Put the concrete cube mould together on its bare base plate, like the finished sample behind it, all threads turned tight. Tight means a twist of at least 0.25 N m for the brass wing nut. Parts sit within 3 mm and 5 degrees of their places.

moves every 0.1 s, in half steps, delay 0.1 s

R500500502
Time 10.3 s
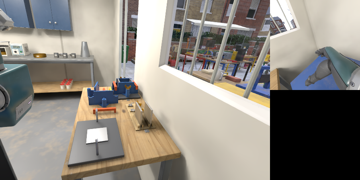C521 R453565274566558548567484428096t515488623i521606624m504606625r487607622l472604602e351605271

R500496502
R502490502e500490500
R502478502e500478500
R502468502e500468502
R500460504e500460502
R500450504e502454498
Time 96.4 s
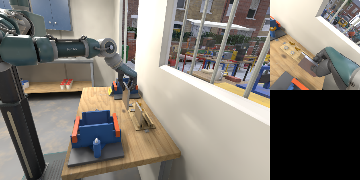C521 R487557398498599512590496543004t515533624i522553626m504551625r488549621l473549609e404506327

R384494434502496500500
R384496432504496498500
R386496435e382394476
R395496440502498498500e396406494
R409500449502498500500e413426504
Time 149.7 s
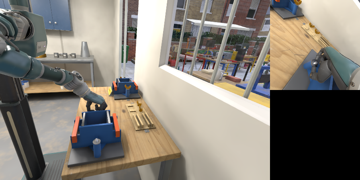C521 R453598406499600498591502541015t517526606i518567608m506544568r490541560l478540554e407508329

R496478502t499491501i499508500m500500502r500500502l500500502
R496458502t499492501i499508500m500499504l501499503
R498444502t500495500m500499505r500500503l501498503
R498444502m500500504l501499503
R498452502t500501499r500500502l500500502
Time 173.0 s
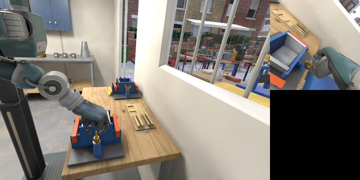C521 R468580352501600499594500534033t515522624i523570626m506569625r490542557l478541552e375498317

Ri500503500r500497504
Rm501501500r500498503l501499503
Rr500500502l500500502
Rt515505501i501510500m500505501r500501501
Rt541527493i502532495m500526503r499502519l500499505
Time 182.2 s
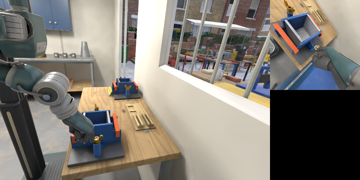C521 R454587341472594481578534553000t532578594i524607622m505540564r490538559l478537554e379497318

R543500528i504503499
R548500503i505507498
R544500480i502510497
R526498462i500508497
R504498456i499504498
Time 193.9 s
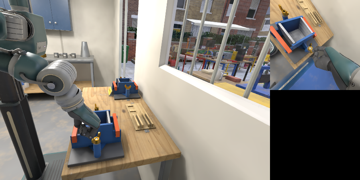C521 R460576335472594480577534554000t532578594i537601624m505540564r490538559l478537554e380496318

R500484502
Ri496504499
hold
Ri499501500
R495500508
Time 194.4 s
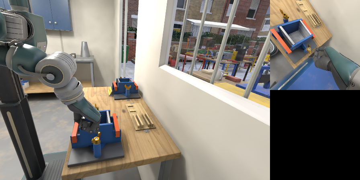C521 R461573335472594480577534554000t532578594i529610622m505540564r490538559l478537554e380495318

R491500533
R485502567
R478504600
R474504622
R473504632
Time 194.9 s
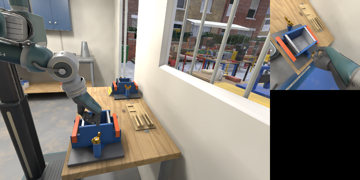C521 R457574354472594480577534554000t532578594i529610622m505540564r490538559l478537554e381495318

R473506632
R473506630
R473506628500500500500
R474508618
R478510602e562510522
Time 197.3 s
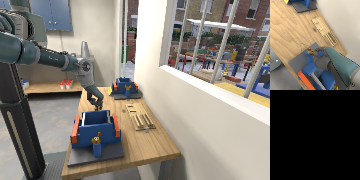C521 R448585394472594480577534554000t532578594i529610622m505540564r490538559l478537554e402501325

R472502475
R459500486
R452500499i500498501
R456500520i500497501
R466500537
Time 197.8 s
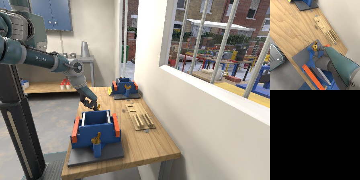C521 R439586392472594481577534554000t532578594i527613621m505540564r490538559l478537554e396500322

R487500549i503496501
R509500551i503497501
R530500539i504500500
R542498522i504503499
R545498496i502503499
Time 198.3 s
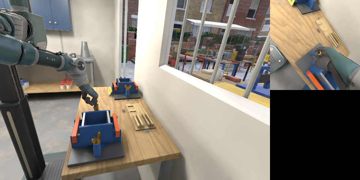C521 R442586401472594480577535554000t532578594i530605623m505540564r490538559l478537554e405502327

R539498476i501504498
R520498460
R498498456i499504498
R476498461i498502499
R460500474500502500500i497500500
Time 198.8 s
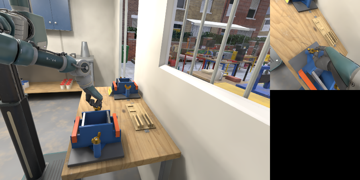C521 R446586392472594481577534555000t532578594i533614619m505540564r490538559l478537554e399500324

R452500495i497500501
R452500517i497497502
R464502539i499496502
R481502552i501494503
R503502557i506494503
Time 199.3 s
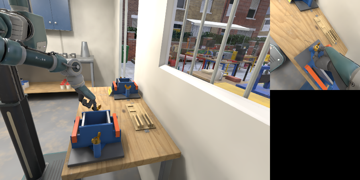C521 R438586395472594481579534552000t532578594i518608621m505540564r490538559l478537554e398501323

R523502550i509499501e552508525
R542500526i507503499
R550498499i506508497
R539500474i505508497
R520500456
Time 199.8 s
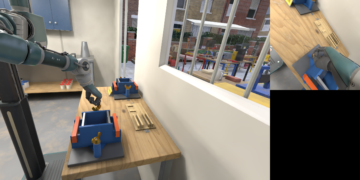C521 R446586399471594481576535554000t532578594i532606622m505540564r490538559l478537554e405502327

R497498453i501505498
R476498459i499503499
R460500478
R450500497i497498501
R454500520i497494503
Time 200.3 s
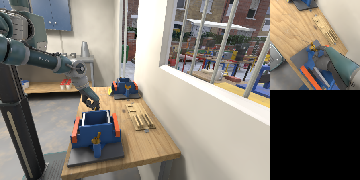C521 R442586391472594481577534554000t532578594i530618618m505540564r490538559l478537554e396500323

R462500538i499492504
R481502552i502491504
R500502558i506494503
R528500545i505499500
R542500524i505502499
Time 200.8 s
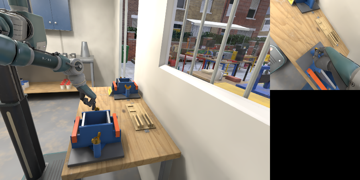C521 R440587400471594481577534553000t532578594i527601625m505540564r490538559l478537554e404502326

R547500497i504504499
R539500474i503505498
R520498458i501505498
R497498453i501504498
R474498461i499504498
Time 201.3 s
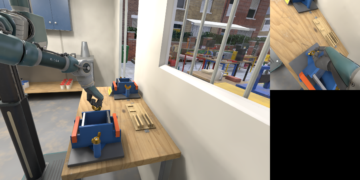C521 R447587394472594481576534555000t532578594i534611621m505540564r490538559l478537554e402501325

R458500474
R452500497i497499500
R452502519i496494503
R464502541i498493504
R481502552i501492504
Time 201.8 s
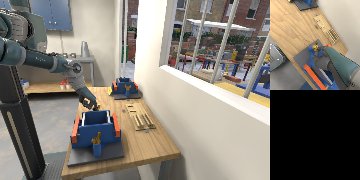C521 R439587393473594481579533552000t532578594i520615619m505540564r490538559l478537554e397500323

R503502555i509495502
R523502549i511500500e552506525
R542500526i508504499
R548498501i505507499
R537500473i502506498
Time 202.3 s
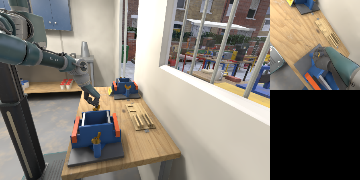C521 R445587401472594481577534554000t532578594i531604623m505540564r490538559l478537554e406502327

R520500458i501506498
R498500458i499507497
R483498464i497504498
R474500473i496502500
R472500481i497499501
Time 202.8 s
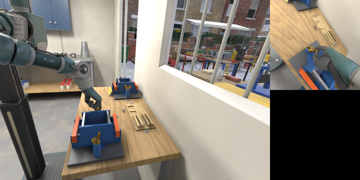C521 R445587391472594481577534554000t532578594i532617618m505540564r490538559l478537554e399500324

R467500491i497498501
R466500497i497492503
R465500505i498492504
R467500511i500490505
Ri501488506
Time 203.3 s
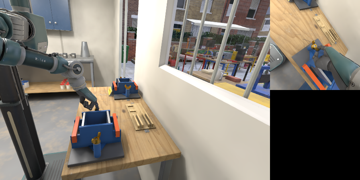C521 R441587391472594481578534553000t532578594i524624614m505540564r490538559l478537554e395500322

Ri503485507
Ri504482508
Ri505481509
R480500504i505479509
R477500508i506477510
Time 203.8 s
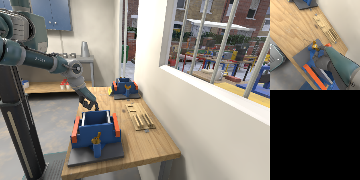C521 R440587391472594481578534552000t532578594i523623615m505540564r490538559l478537554e395500322

R475502510i507476510
R475502512i507474510
R473502513i507473510
Ri508472510
Ri508470510
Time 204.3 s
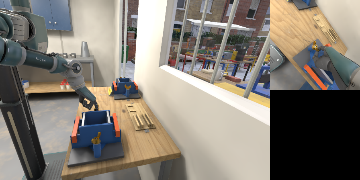C521 R440587392473594482580533551000t532578594i522620617m505540564r490538559l478537554e395500322

Ri509469510
R471502509i509468509
Ri509466509
R476502504i509465509
R486502497i509464509
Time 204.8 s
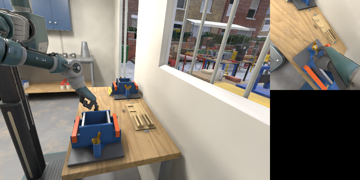C521 R440587392473594482580533550000t532578594i524617618m505540564r490538559l478537554e395500322

R497500492i509465508
R505498494i508464507
R506488497
R504470500i502467505
R498454504i500472504
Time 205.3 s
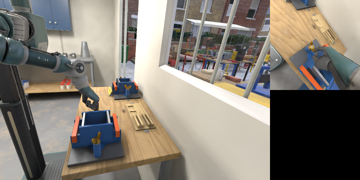C521 R445584390472594481579534552000t532578594i534602624m505540564r490538559l478537554e396499322

R491446507i498474503
R489450509i499482501
R497460506t500501499i498511499
R504476504i497518498
R502490502i497517498
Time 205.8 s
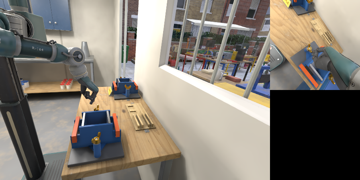C521 R444573390472594481577534554000t532578595i533594625m505540564r490538559l478537554e393498321

Ri496512497
Ri497510497
hold
R500486502505500494500
R506464503512500483500
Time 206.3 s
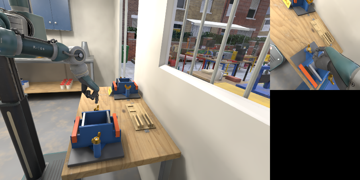C521 R445572391473594482577533554000t532578595i529610622m505540564r490538559l478537554e393498321

R508440503519500474500
R508430503521500468500
R508432503521500468500
R508448503516500475500
R506466503512500485500
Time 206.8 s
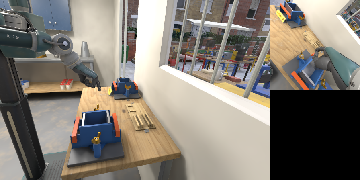C521 R448557391497600498582504557000t532578595i528610622m505540564r490538559l478537554e377496317

R504486504505500492500
hold
hold
R498500502
hold
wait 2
